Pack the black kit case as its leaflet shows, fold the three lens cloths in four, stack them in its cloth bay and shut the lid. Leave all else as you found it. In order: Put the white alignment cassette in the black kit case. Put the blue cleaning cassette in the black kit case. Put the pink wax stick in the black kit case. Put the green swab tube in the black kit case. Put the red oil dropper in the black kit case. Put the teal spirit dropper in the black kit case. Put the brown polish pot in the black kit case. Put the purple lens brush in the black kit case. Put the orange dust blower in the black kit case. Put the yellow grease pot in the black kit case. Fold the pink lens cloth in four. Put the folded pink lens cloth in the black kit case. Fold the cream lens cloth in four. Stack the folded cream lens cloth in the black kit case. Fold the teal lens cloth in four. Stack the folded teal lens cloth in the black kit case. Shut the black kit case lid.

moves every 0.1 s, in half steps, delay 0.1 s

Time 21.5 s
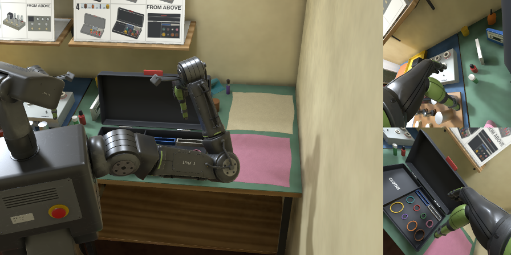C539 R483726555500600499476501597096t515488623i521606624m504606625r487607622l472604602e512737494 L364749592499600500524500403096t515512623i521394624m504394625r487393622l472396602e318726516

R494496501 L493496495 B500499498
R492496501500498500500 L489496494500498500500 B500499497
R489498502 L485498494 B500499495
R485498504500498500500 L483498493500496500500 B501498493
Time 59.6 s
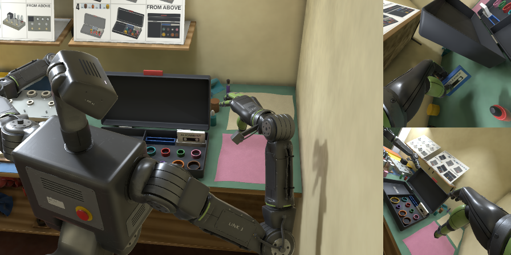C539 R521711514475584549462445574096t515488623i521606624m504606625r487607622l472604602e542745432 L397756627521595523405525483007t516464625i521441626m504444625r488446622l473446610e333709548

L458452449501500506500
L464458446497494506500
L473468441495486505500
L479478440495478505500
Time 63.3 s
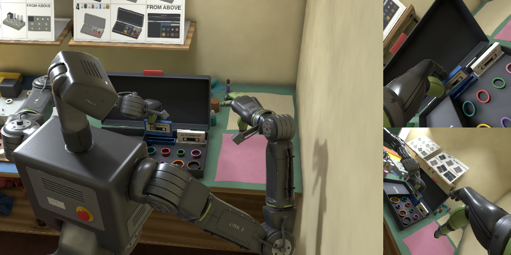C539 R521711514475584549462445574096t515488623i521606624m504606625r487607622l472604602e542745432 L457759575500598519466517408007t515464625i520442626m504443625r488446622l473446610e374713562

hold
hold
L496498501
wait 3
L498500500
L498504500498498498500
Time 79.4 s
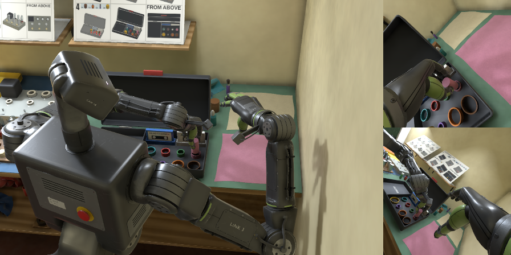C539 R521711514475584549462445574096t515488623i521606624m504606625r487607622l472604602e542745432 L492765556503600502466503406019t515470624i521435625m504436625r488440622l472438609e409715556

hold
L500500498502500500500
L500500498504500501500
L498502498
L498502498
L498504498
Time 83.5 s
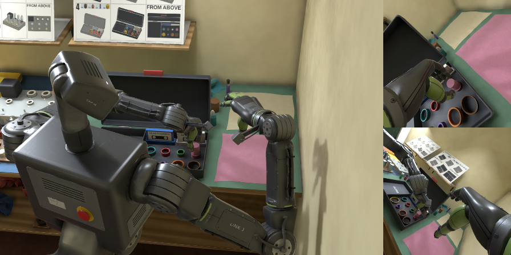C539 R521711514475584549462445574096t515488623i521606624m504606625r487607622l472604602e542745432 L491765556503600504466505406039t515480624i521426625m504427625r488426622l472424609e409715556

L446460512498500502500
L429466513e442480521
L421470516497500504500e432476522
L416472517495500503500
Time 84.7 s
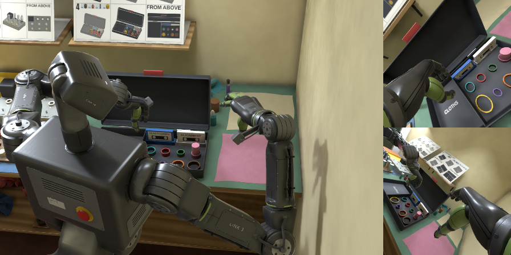C539 R521711514475584549462445574096t515488623i521606624m504606625r487607622l472604602e542745432 L443750566500600500467500405039t515480624i521426625m504427625r488426622l472424609e362706562

L412496518
L414494519
L414494519500498500500
L412496518
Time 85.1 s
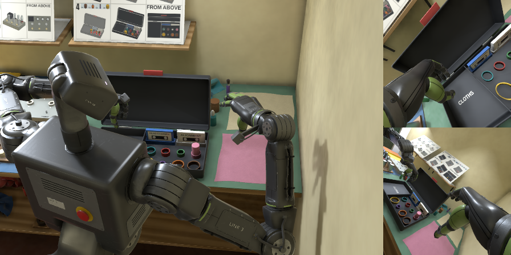C539 R521711514475584549462445574096t515488623i521606624m504606625r487607622l472604602e542745432 L424749571500600500468500405039t515480624i521426625m504427625r488426622l472424609e342705554

L414496521500496502500
L415496525
L418500530500494500500
L419502536500492500500
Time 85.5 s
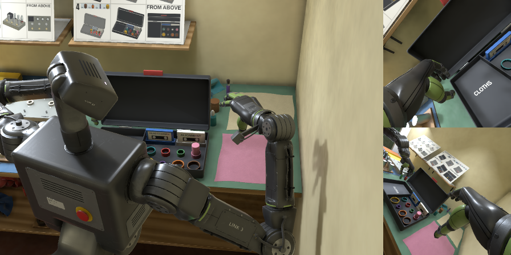C539 R521711514475584549462445574096t515488623i521606624m504606625r487607622l472604602e542745432 L406749576500600500471500404039t515480624i521426625m504427625r488426622l472424609e324703542

L421504538500490500500
L423506540500490500500
L429508541502490500500
L435510540502490500500
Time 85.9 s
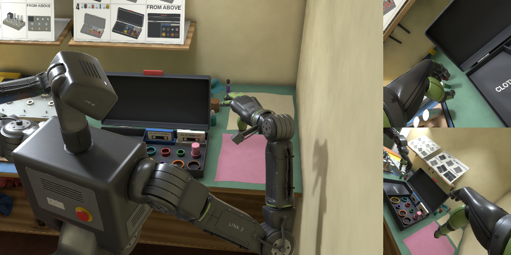C539 R521711514475584549462445574096t515488623i521606624m504606625r487607622l472604602e542745432 L389751585500600500477500403039t515480624i521426625m504427625r488426622l472424609e314701530

L449518539500490500500
L462524536500492500500
L477528533500494500500
L488526526500494500500
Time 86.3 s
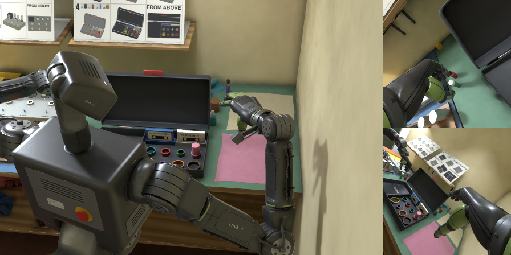C539 R521711514475584549462445574096t515488623i521606624m504606625r487607622l472604602e542745432 L379755593500600500484500401039t515480624i521426625m504427625r488426622l472424609e311700526

L495520517
L496512510502496500500
L499504504
L500500500
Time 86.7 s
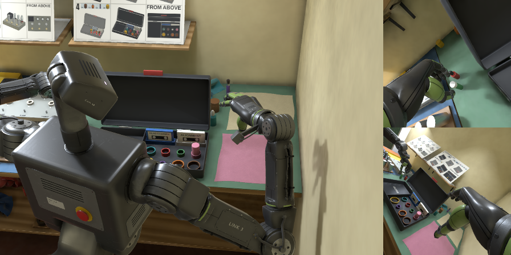C539 R521711515475584549462445574096t515488623i521606624m504606625r487607622l472604602e542745432 L378759597500600500487500401039t515480624i521426625m504427625r488426622l472424609e312701528

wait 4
L502498498
hold
hold
hold
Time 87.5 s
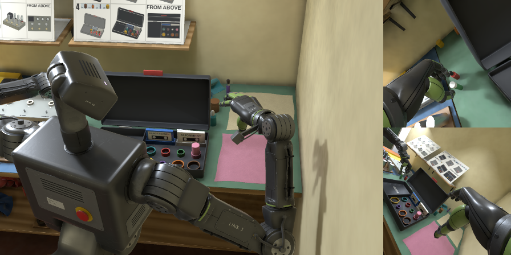C539 R521711514475584549462445574096t515488623i521606624m504606625r487607622l472604602e542745432 L378759597500600500487500401039t515480624i521426625m504427625r488426622l472424609e313702528

L500500498t500499500i500501500r500501500l501501500
L500502498i499500500m500499500r500502500l501502500
L500508498t501494499i500502500m500501500
L500512498t500497500i500503500m500503500r500502500l500502500
L500516498t500494499m500501500
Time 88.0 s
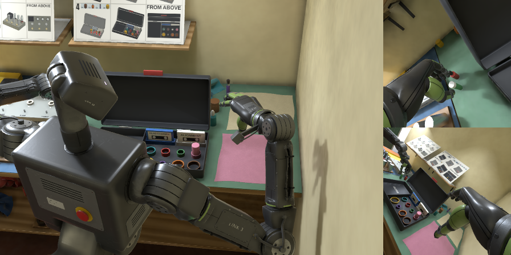C539 R521711514475584549462445574096t515488623i521606624m504606625r487607622l472604602e542745432 L378761597500600500487500401035t515477624i521427625m504427625r488428622l473426609e313702528

L500518500500502500500t500501500m500502500
L500518500t500495499i500503499
L498514498t500502500i500499500m500499500
L498510498t500497500i500502500m501500500
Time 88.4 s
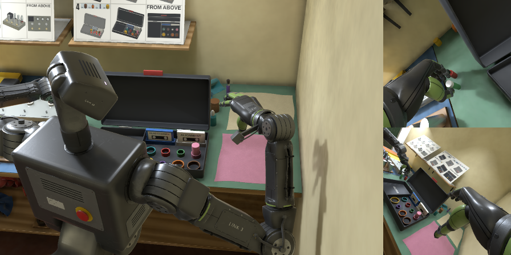C539 R521711514475584549462445574096t515488623i521606624m504606625r487607622l472604602e542745432 L378765597500600500486500401029t515474623i521431625m504429625r488429622l473427609e313702529

L500504500t500503501i500499501m500501501
Lm500501500
L500498498
hold
Lt500501500
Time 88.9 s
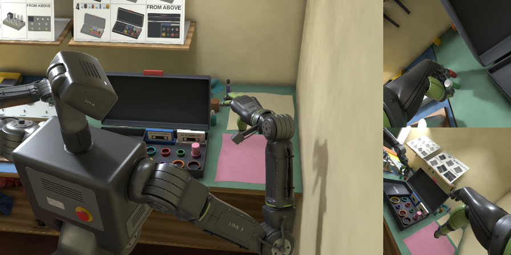C539 R521711514475584549462445574096t515488623i521606624m504606625r487607622l472604602e542745432 L378766597500600500486500401031t515476624i521430626m504429625r488429622l473427609e313703529

Lt500495500i500506500m500504500r500506500l500505500
Lt500495500
Li500507499m500504500r500506500l500505500
Lt500496500i500507499m500504500r500506500l500505500
Lt500496500i500506500m500504500r500506500l500505500
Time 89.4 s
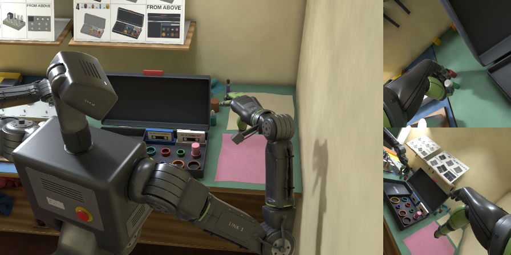C539 R521711514475584549462445574096t515488623i521606624m504606625r487607622l472604602e542745432 L378766597500600500486500401022t515472624i521436626m504433625r488434622l472431609e313703529

Lt500496500m500504500r500506500l500506500
Lt500501500i500498500m500504500r500506500l500506500
Lm500504500r500506500l500506500
Lm500504500r500506500l500506500
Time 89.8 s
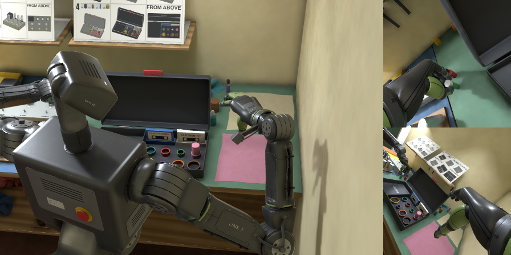C539 R521711514475584549462445574096t515488623i521606624m504606625r487607622l472604602e542745432 L378766597500600500486500401017t515470625i521439626m504438625r488442622l472438609e313703529

Lm500504500r500506499l500506500
Lm500505500l500505500
Lm500505500
Lt500494499i500502500m500500499r500496500l500497500
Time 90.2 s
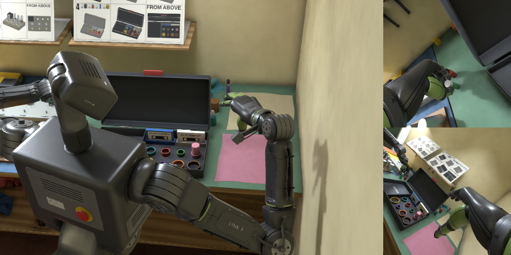C539 R521711514475584549462445574096t515488623i521606624m504606625r487607622l472604602e542745432 L378766597500600500486500401017t515472625i521437625m504442625r488449621l472446610e313703529

Lt501488497i500505499m500500499
Lt501487497
Li500505498m500503498
Lt500490497i499506498m501505498
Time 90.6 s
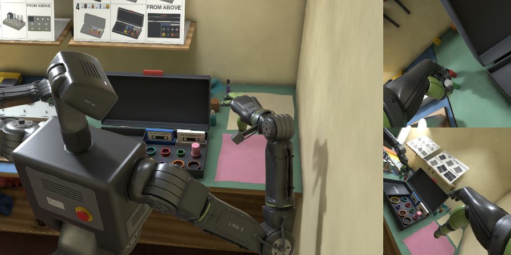C539 R521711514475584549462445574096t515488623i521606624m504606625r487607622l472604602e542745432 L378766597500600500486500401014t516468624i521438625m504441625r488445621l472443610e313703529

Lt500489497i499507498
hold
Lt500488497i500508498m500506498r500501500l501501500
hold
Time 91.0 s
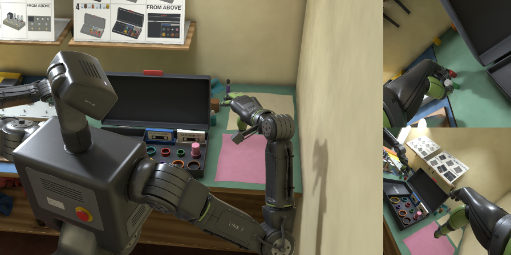C539 R521711514475584549462445574096t515488623i521606624m504606625r487607622l472604602e542745432 L378766597500600500486500401013t516468624i521438625m504441625r488445621l472443610e313703529

hold
L500494498
L501488496
L501476494
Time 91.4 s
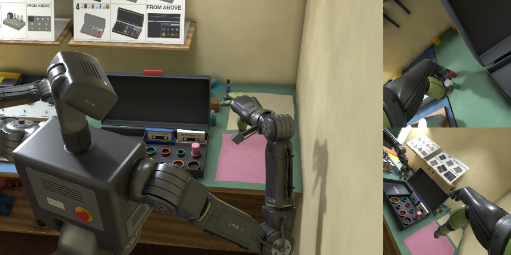C539 R521711514475584549462445574096t515488623i521606624m504606625r487607622l472604602e542745432 L378766597500600500486500401013t516468624i521439625m504442625r488446621l473444610e313703529

L501466492
L509460483500502500500
L516454474500506500500
L526452462498510500500
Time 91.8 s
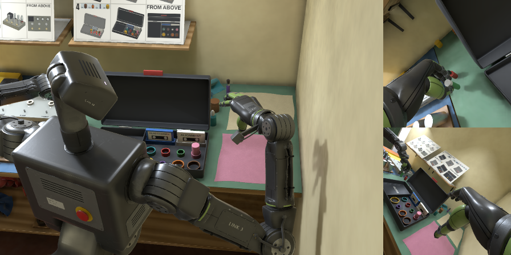C539 R521711514475584549462445574096t515488623i521606624m504606625r487607622l472604602e542745432 L380759594500600500485500401013t516468624i521439625m504442625r488446621l473444610e312702528

L538452451498514500500
L551458447500514500500
L561466449500512500500t499488496e514496525
L570478456500510500500e528498541
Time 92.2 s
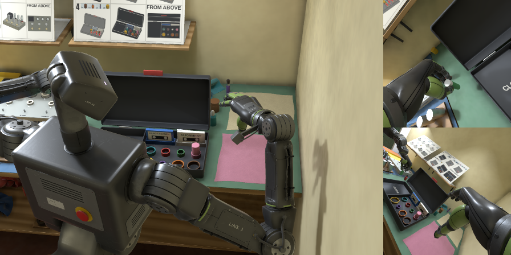C539 R521711514475584549462445574096t515488623i521606624m504606625r487607622l472604602e542745432 L388750584500600500476500403013t516468624i521439625m504442625r488446621l473444610e312700527

L577486464500508500500e542500555
L582492466
L586492467498504500500
L586494469498504500500t501486496i499508497m501507497
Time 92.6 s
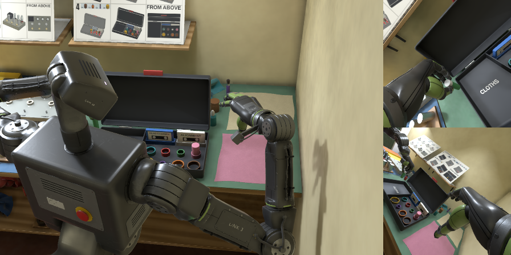C539 R521711514475584549462445574096t515488623i521606624m504606625r487607622l472604602e542745432 L405747577500600500471500404013t515468624i521439625m504442626r488446621l473444610e320701538

L586496469500504500500t501488496i499507497m501506497
L586494469500504500500i499507498
L586494469500504500500m500506497
L586496471500504500500
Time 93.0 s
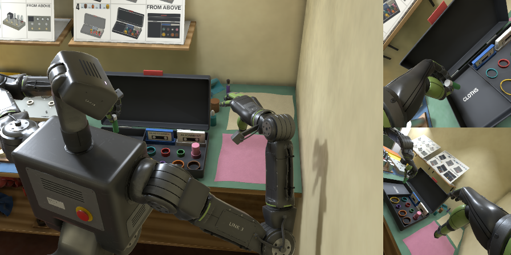C539 R521711514475584549462445574096t515488623i521606624m504606625r487607622l472604602e542745432 L424746570500600499468499405013t515468624i521439625m504442625r488446621l473444610e337703552

L586498471e595502541
L587500473500502498500e598496534
L587502477502502498500
L586506479
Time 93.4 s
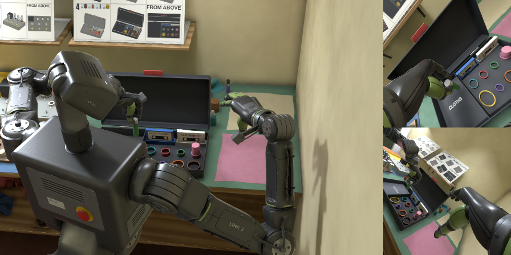C539 R521711514475584549462445574096t515488623i521606624m504606625r487607622l472604602e542745432 L443746565500600500466500406013t515468624i521439625m504442625r488446621l473444610e358703561

L586506481502500498500
L586508481
L584508481
L578512482502500498500
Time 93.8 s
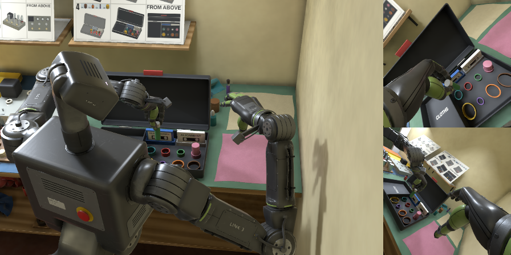C539 R521711514475584549462445574096t515488623i521606624m504606625r487607622l472604602e542745432 L463748561500600501466501406013t515468624i521439625m504442625r488446621l473444610e379705563

L567516486e570502491
L550522490e550504492
L533526493t499487496i500508497
L521532495500500498500t499488497i500507498
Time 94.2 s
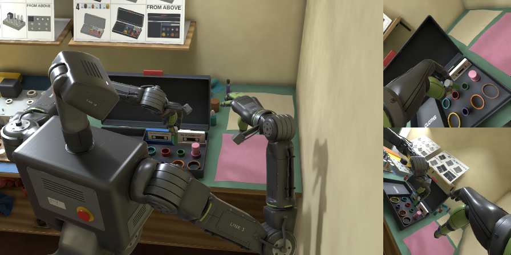C539 R521711514475584549462445574096t515488623i521606624m504606625r487607622l472604602e542745432 L476753558500600502466502406013t515468624i521439625m504442625r488446621l473444610e395706562

L513528496
L505522497t500488497
L502512498
hold
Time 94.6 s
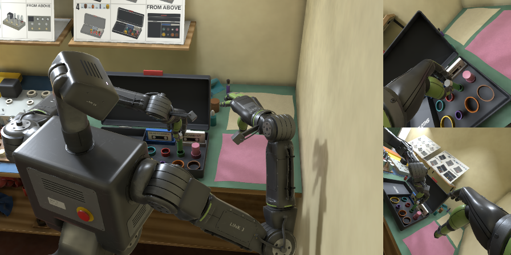C539 R521711514475584549462445574096t515488623i521606624m504606625r487607622l472604602e542745432 L479758558501600502466502406013t515469624i521439625m504442625r488446621l473444610e398710560

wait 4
L496498499
hold
L496498499
hold
hold
hold
L498502500
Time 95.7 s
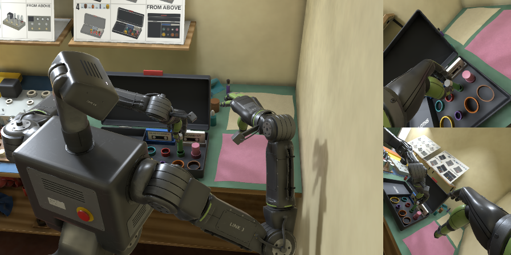C539 R521711514475584549462445574096t515488623i521606624m504606625r487607622l472604602e542745432 L479759558501600502466502406013t515469624i521439625m504442625r488446621l473444610e398711560

L498504502498500500500
L498504502
L496502499
L496504497
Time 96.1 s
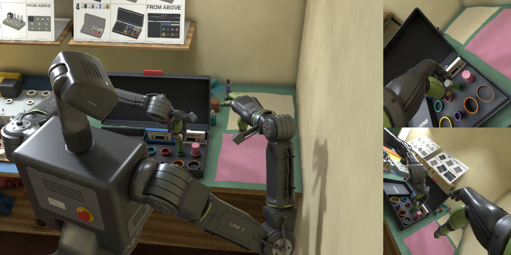C539 R521711514475584549462445574096t515488623i521606624m504606625r487607622l472604602e542745432 L479760558501600501466501406013t515469624i521439625m504442625r488446621l473444610e398711560

L498506500t501488496
L498506500
L498506500
L496508497
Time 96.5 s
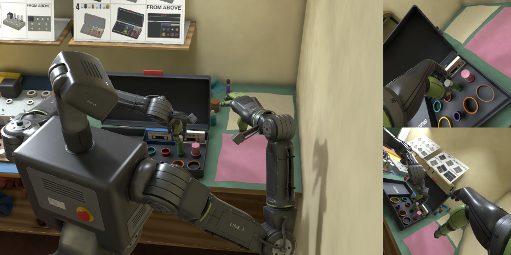C539 R521711514475584549462445574096t515488623i521606624m504606625r487607622l472604602e542745432 L479761558501600501466501406013t515468624i522439625m504442625r488446621l473444610e398712560

L496508497
L498508500
L498508500
L498510498
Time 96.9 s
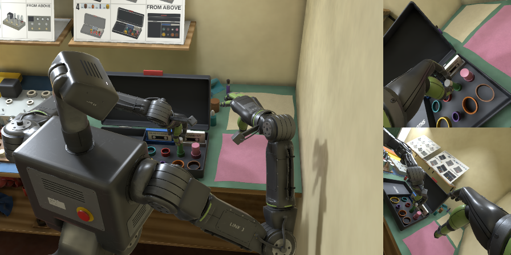C539 R521711514475584549462445574096t515488623i521606624m504606625r487607622l472604602e542745432 L479764558501600501466501406013t515468624i522439625m504442625r488446621l473444610e397713560

L498508498
hold
hold
Lt501490498i499506498m500505498
Lt500497499i500502499m500502499
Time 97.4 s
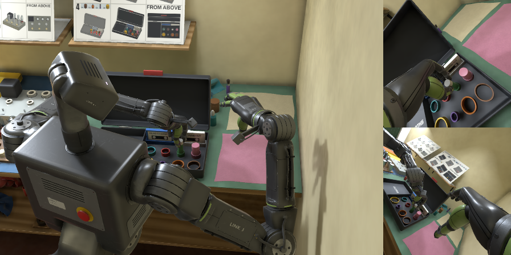C539 R521711514475584549462445574096t515488623i521606624m504606625r487607622l472604602e542745432 L479765558501600501466501406013t515469624i521439625m504442625r488446621l473444610e397714560

Lt500501500i500499500m500499500r500499500l500499500
Lt500503500i500496500m500496500r500496500l500496500
Lt500505500i500495500m500495500r500494500l500494500
Lt500509500i500490500m500487500r500487500l500485500
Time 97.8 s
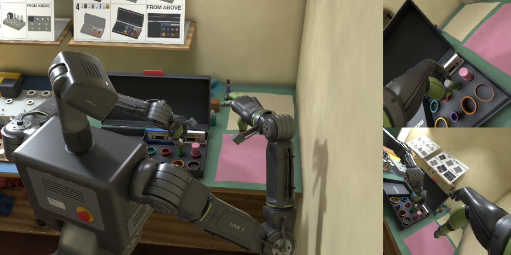C539 R521711514475584549462445574096t515488623i521606624m504606625r487607622l472604602e542745432 L479765558501600501466501406018t515471624i521437625m504440625r488444621l473441610e397714560

Lt500505500i500493500m500490500r500488500l499488500
Lr500490500l500491499
Lm500499500
hold
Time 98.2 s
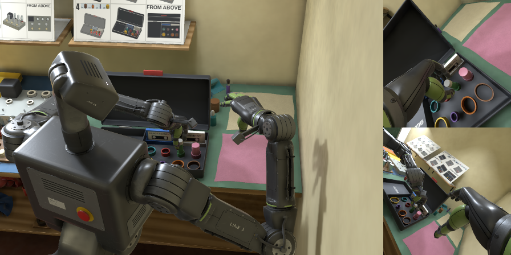C539 R521711514475584549462445574096t515488623i521606624m504606625r487607622l472604602e542745432 L479765558501600501466501406033t515477624i521429625m504429625r488430621l472428609e397714560

Ll500499500
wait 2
L496492499
L496486499m500499500r500499500l500499500
L492474501
L486466502t500501500i500499500m500498500r500498500l500498500
